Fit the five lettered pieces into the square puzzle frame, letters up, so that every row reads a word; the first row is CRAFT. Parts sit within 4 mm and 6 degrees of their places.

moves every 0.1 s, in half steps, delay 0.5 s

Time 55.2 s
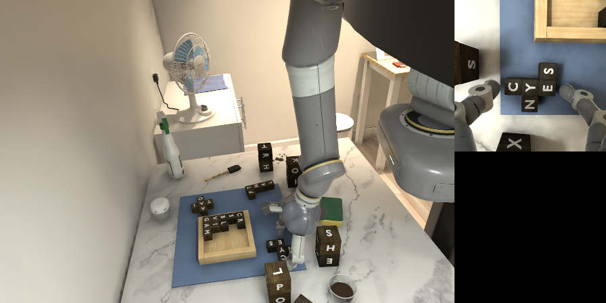C533 R517669389469595501496498600086t500444676i530625657m500554678r470622659e532506376

Rt500512500m500488500
Rt500502500i500499501m500497499
Rt500502500i500493506m500495499r500499500
Rr500497503
Rt500504499i500492506m500493499r500496503
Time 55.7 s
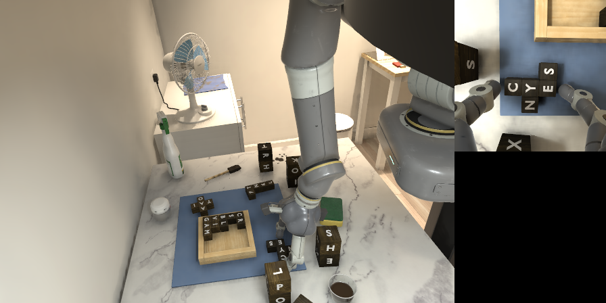C533 R517670389469595501496498600084t500445676i530625657m500552678r470622659e532506376

R500496500i500492506r500498502
R499490502i500492506r500498502
R499476508t500504500i500492505r500496503
R493462516i500493505r500498501
R474452523
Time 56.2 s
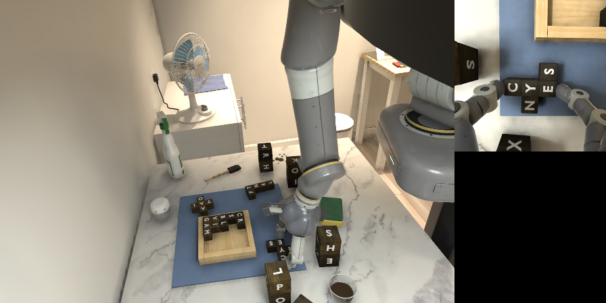C533 R517670389469595501496498600072t500451676i530620661m500547678r470618663e532506376

R451450531
R421460535500496500500
R397472535500492500500
R394484531500482500500
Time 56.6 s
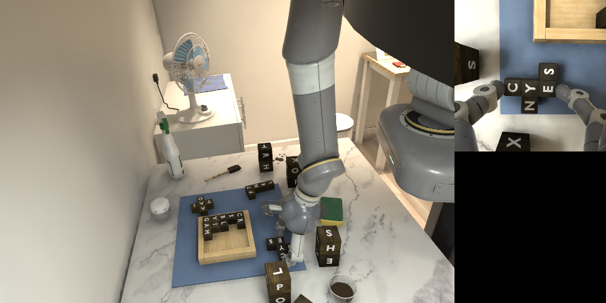C533 R516667389469595501496498600072t500451675i530611668m500546678r470614666e534503378

R402494528500472500500
R414498525498468499500
R429498521498464499500
R442500516500462500500
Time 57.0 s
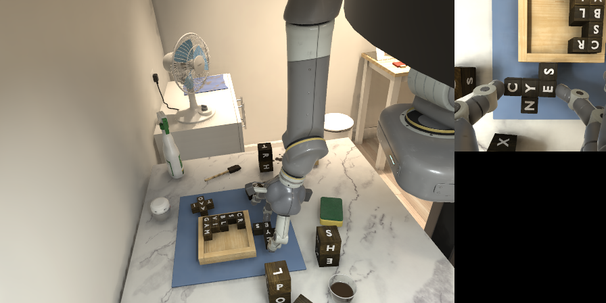C533 R506657396468595501495498600072t500451676i530607671m500546678r470608670e540494388

R447500511499462502500
R457500507497456501500
R472500505498448499500
R485498500497442501500
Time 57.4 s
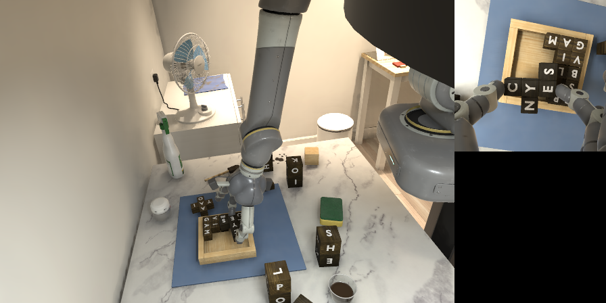C533 R484655402470595495476498597072t500451676i530606671m500546678r470608670e537496407

R494498493497436501500
R499500493500434500500
R500500491500434500500
R500500489498434499500
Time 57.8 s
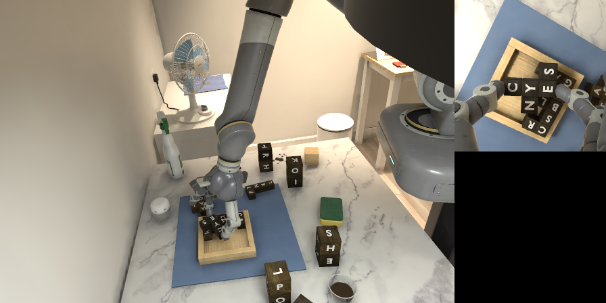C533 R472656404473595486447497585072t500451676i530606671m500546678r470608670e536503430

R501502492498436499500
R500504496498446499500
R499508497500460500500
R501510498500474500500e492528507
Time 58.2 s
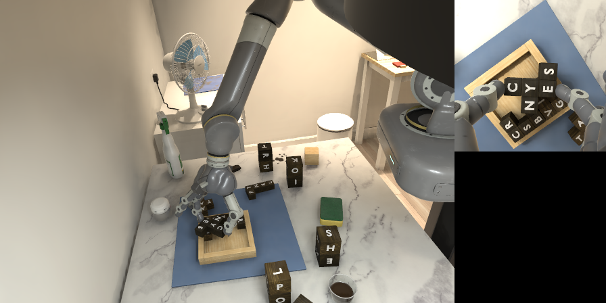C533 R470655404481595476417497556072t500451676i530606671m500546678r470608670e539514452

R501508498
R500504500500498500500
hold
hold
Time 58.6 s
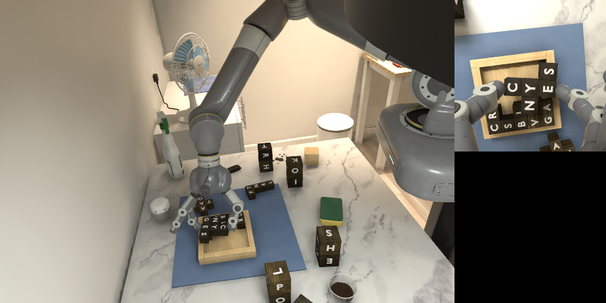C533 R470655402496595469400498505072t500451676i530606671m500546678r470608670e538526461

hold
R500506500499498497500
R500514500
R498516499498500499500
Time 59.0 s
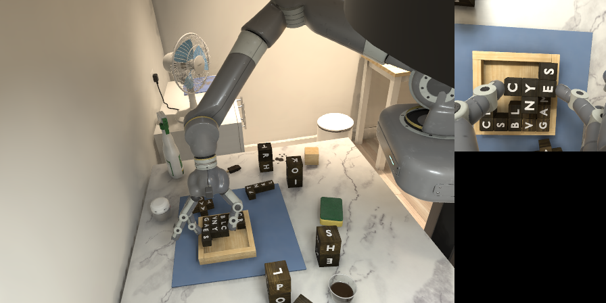C533 R471657402500595469400498493072t500451676i530606671m500546678r470608670e537529462

R500514500
R501514503
R499514502
R499512502
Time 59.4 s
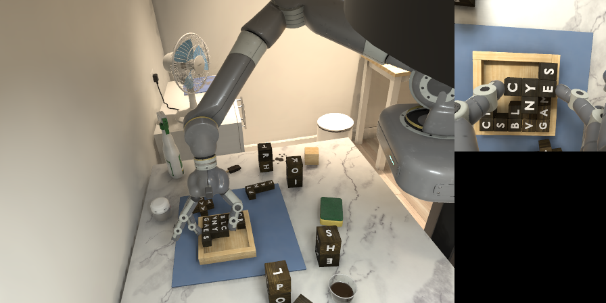C533 R471658402501595469400498493072t500451676i530606671m500546678r470608670e537530462

R500512500
R500512500
R498512499
hold
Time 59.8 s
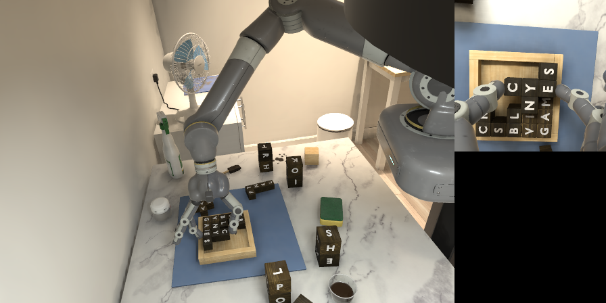C533 R471661402501595468400499492072t500451676i530606671m500546678r470608670e536533463

hold
hold
Rt500502500m500497500r500503498
Rt500499500m500499500r500501500
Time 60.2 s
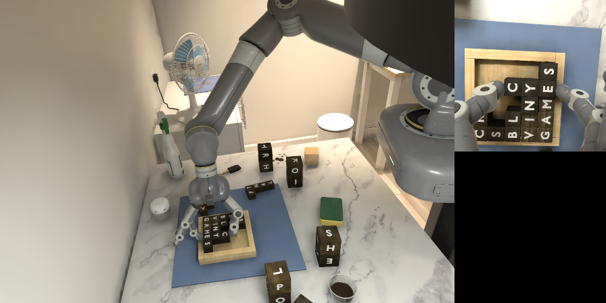C533 R470664402501595468400499493072t500451676i530606671m500546678r470608670e535535462

Rt500498500m500502500
Rt500497500m500503500
Rt500496500m500504500r500499501
R500498500t500494500i500505497m500507500r500504497
R500488500t500496500i500511492m500507500r500510493
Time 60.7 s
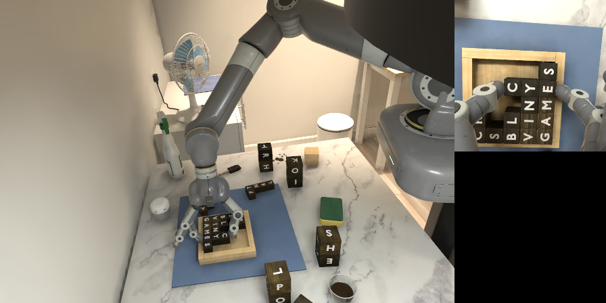C533 R470665402501595468400499493072t500451676i530606671m500546678r470608670e534535462

R500480500i500513491m500504500r500511492
R500476500t500499500i500512491r500511491
R500478500i500508493r500507494
Ri500505496r500505496
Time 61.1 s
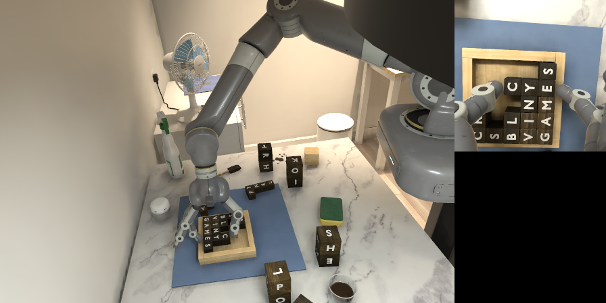C533 R470665402501595468400499493078t500448676i530606671m500549678r470609670e534535462

R500496500i500503497
Ri500503497r500504497
Ri500504496
R502500501500498500500t500504500i500504497m500495500
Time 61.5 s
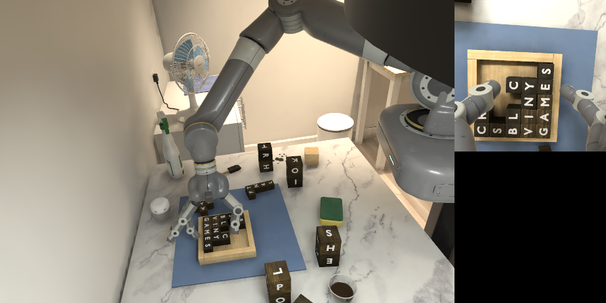C533 R470660402501595468400499493086t500445676i530621660m500554678r470619662e535533462

R503500503500496500500t500512500m500488500
R506500511502492501500m500488500
R515500526504476502500t500512500m500488500
R524500544508460501500t500512500m500488500
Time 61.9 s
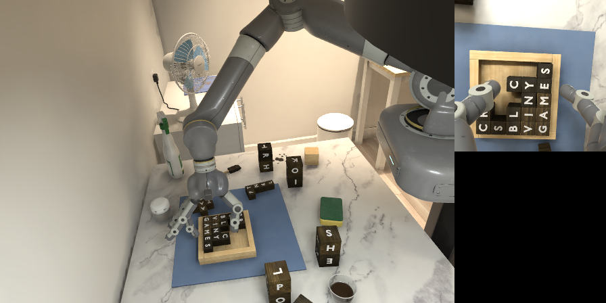C533 R470659402501595468400499493086t500445676i530621661m500554678r470624657e536532462

R536500562509446504500t500512500m500488500e519494517
R545498575511434505500t500504500m500498500e525490522
R550498584512428508500t500504499i500497503m500495499r500499500
R549500586511426509500t500504499i500499500m500497500r500501499
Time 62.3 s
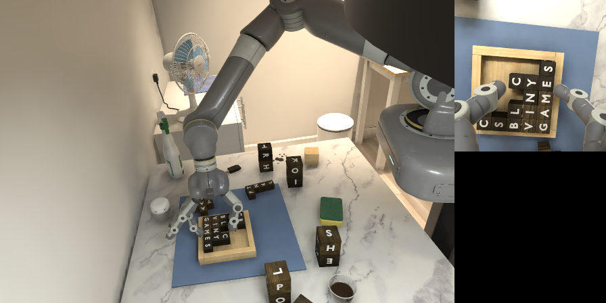C533 R471659404503595469401498486066t500454676i530624657m500544678r470624658e536532463

R550500584510426511500t500505500r500502498
R552500585508426512500t500501500i500501499m500501500
R551500586506426511500t500503500i500502498m500496500r500502498e556478532
R551500586505428513500t500502500i500505496m500498500r500503497e563482535
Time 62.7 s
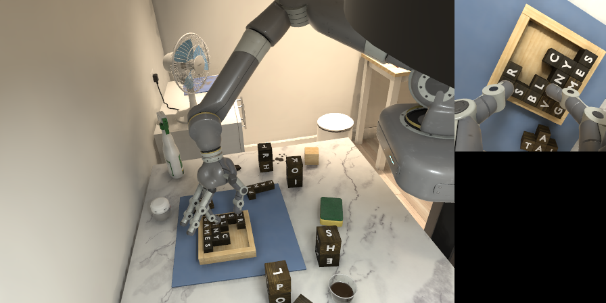C533 R480659419510597479417497444047t500464676i530625657m500534678r470623658e541530466

R547500580502432514500i500503497m500497500r500503498e567482532
R543500570501438512500i500504496r500504496e564488529
R534506552501454507500t500502499i500502498m500496499r500502498
R521516536500470504500t500500501i500503497m500500501r500502498
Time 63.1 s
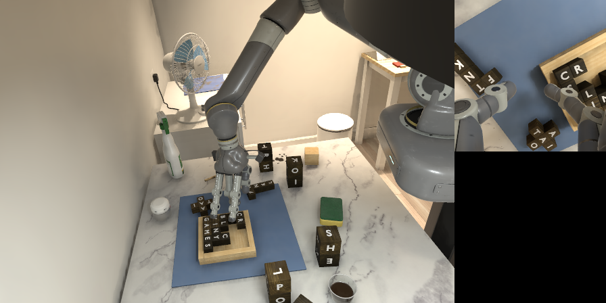C533 R490659436509599490455495411040t500467676i530620661m500531678r470621660e550524471

R510520518499486502500t500500501
R502516505500496500500i500503497m500502501
R500508500
Ri500503497
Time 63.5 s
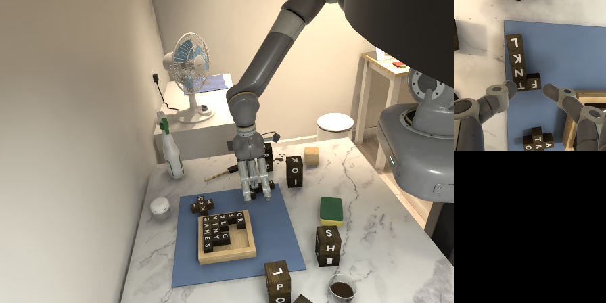C533 R502660455502600496512495401036t500469676i530621661m500528678r470623658e565521479

Ri500503497
Ri500503497
Ri500503497
R500508500
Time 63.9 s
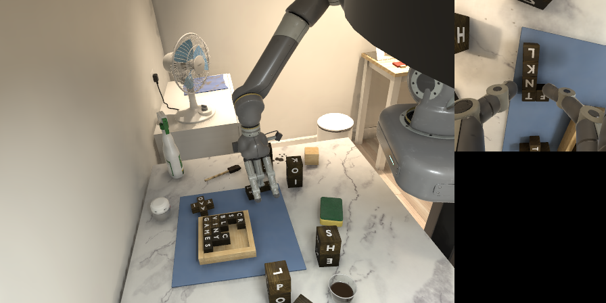C533 R504663459501600495522495403036t500469676i530619662m500528678r470624657e568523482

R500516500
R500522500
R500526500i500506495
R500520500499500502500
R500512500
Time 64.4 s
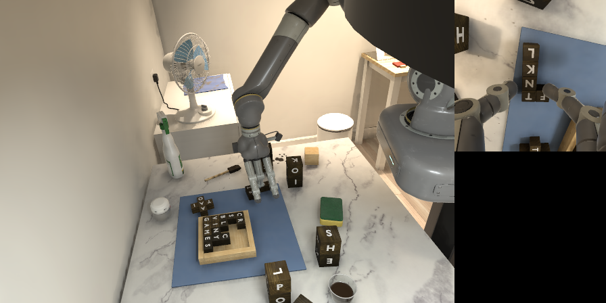C533 R504664459501600496522495402036t500469676i530616664m500528678r470624657e568523482

Ri500505496
Ri500505496
Ri500505496
Ri500504496
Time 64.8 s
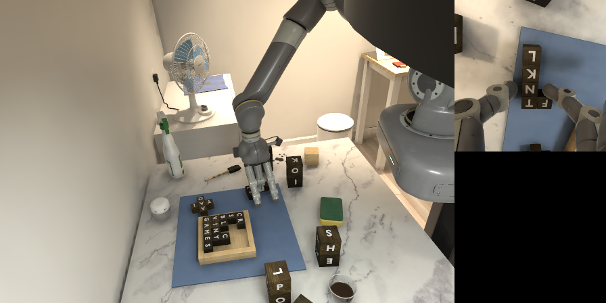C533 R504669459501600495521495402036t500469676i530617664m500528678r470624657e566526482

Rt500506500m500495500
Rt500513500m500487500
R500502500
Rt500505498i500503497m500495498r500499501
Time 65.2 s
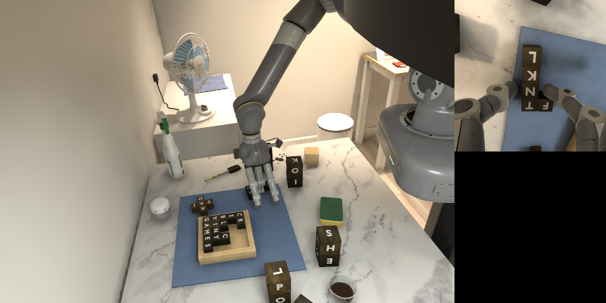C533 R504670459501600495522495402036t500469676i530622660m500528678r470624657e566527483

Rt500504498i500499500m500494497r500493506
Ri500497502
Rt500506499i500497503m500491498r500492506
R500498500i500499501r500492506
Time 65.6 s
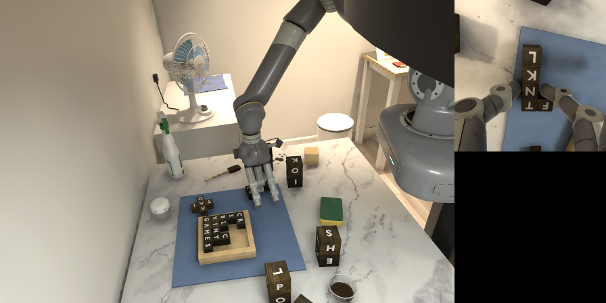C533 R504670459501600495522495402022t500476677i530621660m500522679r470624657e566527483

R500492500r500492506
R500484500i500499500r500492505
R499464497500502500500
R498446495500508500500t500505498i500499500r500496503e519464491
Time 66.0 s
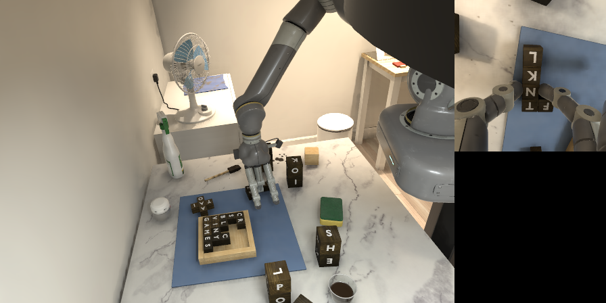C533 R504670459501600495522495402021t500477676i530615665m500522678r470619662e566527483

R496442485500524500500i500495503r500498502e516464488
R493452471500542500500i500493505e503462479
R487472457499562497500e470452454
R483490446498574499500i500495503r500501499e441444425
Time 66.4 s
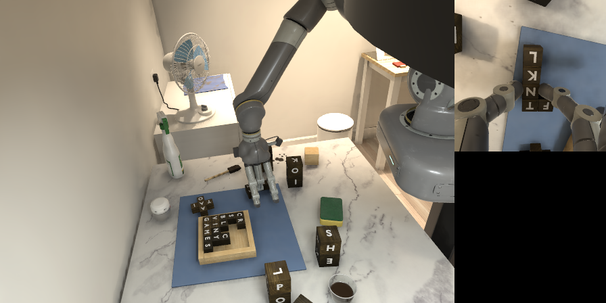C533 R504667459501600495521495402020t500478677i530614666m500521679r470609669e566526482

R483498446500578500500i500498501e438448419
R484496449500578500500
R485498450500576500500r500499500
R486500448500576500500
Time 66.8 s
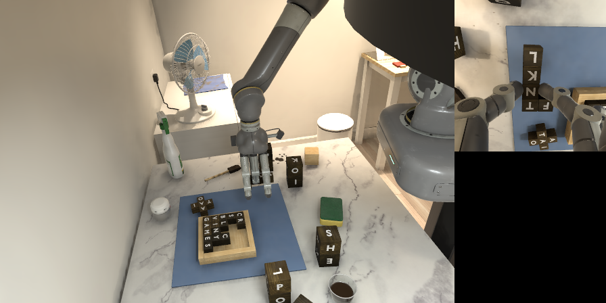C533 R502656454499600495497495400020t500478676i530609669m500521679r470606671e569517479

R483500444500578500500
R484498447500578500500
R484500447500578500500
R483500444500580500500
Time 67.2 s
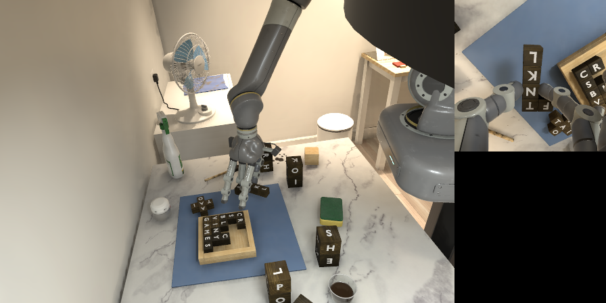C533 R498655442497600496440495420020t500478676i530606671m500521679r470607670e557506463

R482500442500582500500e468490431
R482498442500586500500e471492428
R481498439500590500500e471494419
R479500434502592501500e471496417
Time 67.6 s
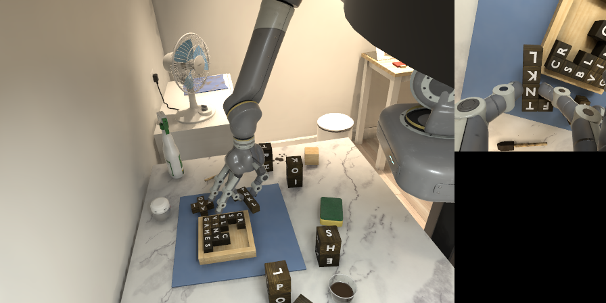C533 R495655430495600499405495468020t500478676i530606671m500521679r470606671e547502449

R479500434502594501500e475500419
R482500437499594502500
R481498439499588502500
R483500444500578500500
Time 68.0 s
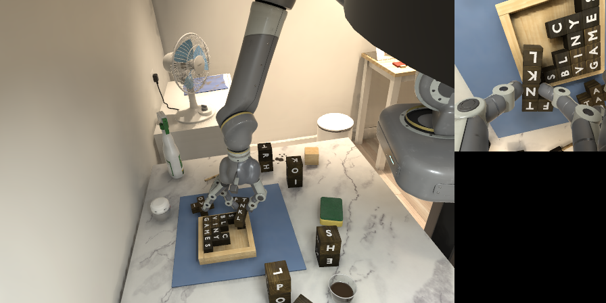C533 R491655417496600502406496533020t500478676i530606671m500521679r470606671e540500433

R486500459502560501500
R492502474500540500500
R495508487499518502500
R499512497500506500500
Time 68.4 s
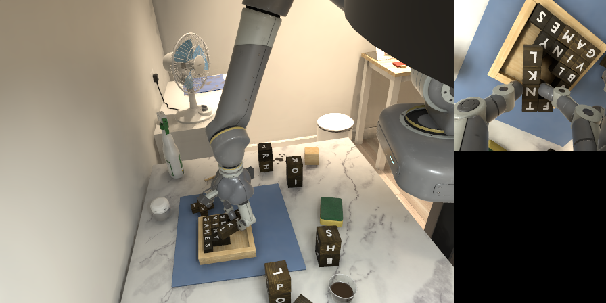C533 R486655403498600504452495587020t500478676i530606671m500521679r470606671e534500415

hold
hold
R500500500
hold
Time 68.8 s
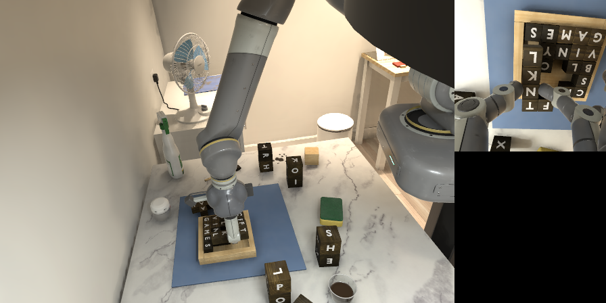C533 R483656395500600505491495599020t500478676i530606671m500521679r470606670e532501404

R500502500
R501506498502500501500
R501510498
R500512500
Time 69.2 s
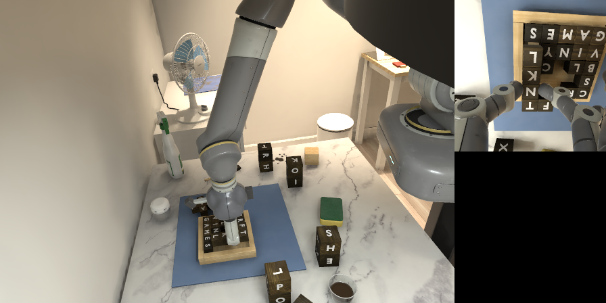C533 R483657395500600505492495600020t500478676i530606671m500521679r470606670e531502403

R499514502
R499514502
R498512499
R498512499
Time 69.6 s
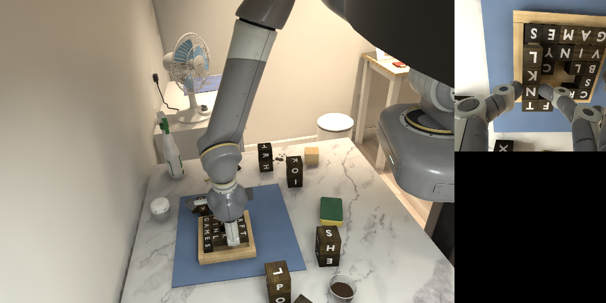C533 R483658394500600506492494599020t500478676i530606671m500521679r470606671e530503402

R500510500
hold
hold
Rt500504499m500492498
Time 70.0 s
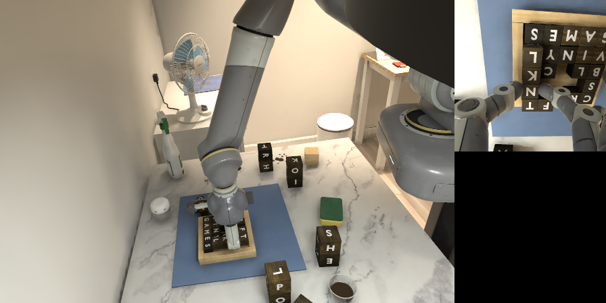C533 R483661395500600506492494599020t500478676i530606671m500521679r470606671e529505401

Rt500502500m500497499
Rt500499500m500501500
Rt500498500m500502500
Rt500497500m500503500
Rt500496500m500504500
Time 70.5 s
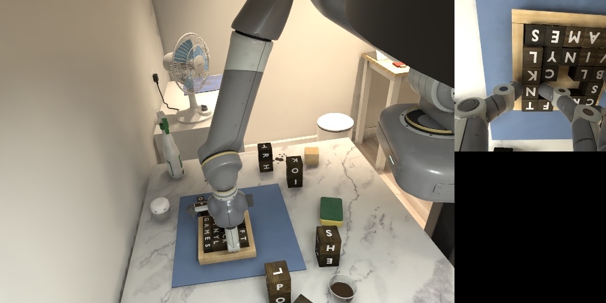C533 R483663394500600506492494599020t500478676i530606671m500521679r470606670e528506401

Rt500493499i500508495m500506499r500508495
Ri500513491m500504499r500513492
Ri500514490r500513491
Ri500511491r500510492
